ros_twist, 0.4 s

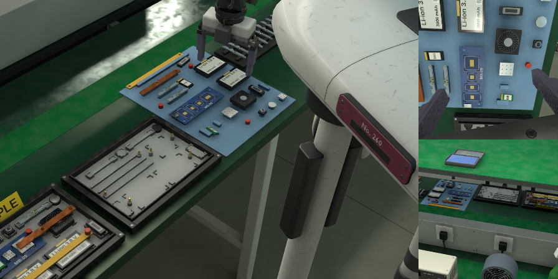R 687 -9 129, 0 0 -100, -77 -64 0, 110. Base. Camera -419 656 1040, 64 -38 -67, -44 -89 7

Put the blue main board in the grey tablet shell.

twist: {linear: {x: 0.033, y: 0.083, z: -0.083}, angular: {x: 0.00, y: -0.01, z: -0.58}}
gripper: {position: 0.110}
cmd_vel: {linear: {x: 0.000, y: 0.000}, angular: {z: 0.000}}
